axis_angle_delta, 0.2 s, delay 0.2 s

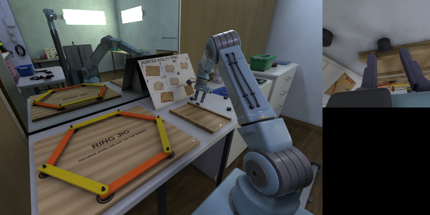R 541 -286 38, 0 35 -94, -100 -1 0, 36. Base. Camera 25 400 399, 70 -56 -44, -63 -77 -3

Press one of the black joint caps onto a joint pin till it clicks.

position: -0.3 0.3 -2.0
base: 0.0 0.0 0.0
